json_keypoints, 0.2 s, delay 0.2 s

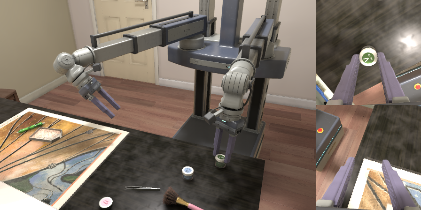R 690 -202 744, -21 64 -74, 95 31 0, 50. L 680 204 684, 11 -4 -99, -36 -93 0, 32. Camera 1317 359 1227, -75 -44 -49, -49 87 -4
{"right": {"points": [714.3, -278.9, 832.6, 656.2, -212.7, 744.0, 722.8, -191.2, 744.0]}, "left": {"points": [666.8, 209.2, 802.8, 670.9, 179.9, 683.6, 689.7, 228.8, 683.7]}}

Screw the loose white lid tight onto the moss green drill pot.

{"right": {"points": [714.4, -279.0, 832.5, 656.3, -212.7, 743.9, 722.9, -191.2, 743.9]}, "left": {"points": [677.8, 204.4, 801.8, 679.1, 193.8, 681.8, 686.3, 212.5, 681.9]}}
